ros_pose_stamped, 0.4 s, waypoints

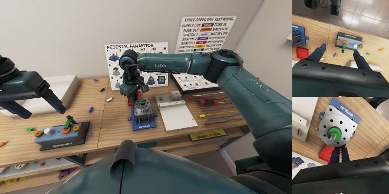R 451 -12 108, 1 -1 -100, -71 71 -1, 8. L 333 261 231, 1 -1 -100, -1 100 -1, 88. Base. Head -10 45. Camera 109 -13 470, 70 -12 -71, -17 -99 0
right_pose: {position: {x: 0.4507, y: -0.0124, z: 0.1079}, orientation: {x: -0.382, y: 0.924, z: -0.004, w: 0.002}}
right_gripper: {position: 0.0079}
left_pose: {position: {x: 0.3334, y: 0.2605, z: 0.2314}, orientation: {x: -0.004, y: 1.000, z: -0.004, w: 0.003}}
left_gripper: {position: 0.0876}
base: {forward: 0.0000, left: 0.0000, turn_left: 0.000}
head: {pan: -0.166, tilt: 0.785}

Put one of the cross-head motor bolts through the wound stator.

right_pose: {position: {x: 0.4502, y: -0.0131, z: 0.1042}, orientation: {x: -0.380, y: 0.925, z: -0.003, w: 0.000}}
right_gripper: {position: 0.0057}
left_pose: {position: {x: 0.3333, y: 0.2606, z: 0.2307}, orientation: {x: -0.003, y: 1.000, z: -0.004, w: 0.003}}
base: {forward: 0.0002, left: 0.0002, turn_left: 0.000}
head: {pan: -0.165, tilt: 0.785}
